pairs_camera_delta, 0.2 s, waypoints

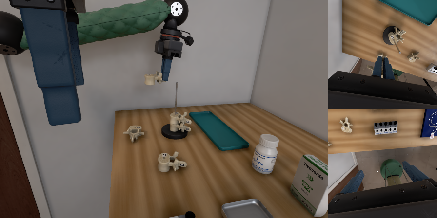R -94 -22 183, -2 93 36, 36 35 -87, 110. L 2 -114 640, -15 94 31, 36 35 -87, 6. Camera 337, 2 -93 -37

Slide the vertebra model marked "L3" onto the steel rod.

R: position x=+0 y=+0 z=+0 rotation rx=+0.1 ry=+0.0 rz=+0.0 | L: position x=+34 y=-17 z=-26 rotation rx=-0.4 ry=+15.8 rz=+6.3 grip=-6
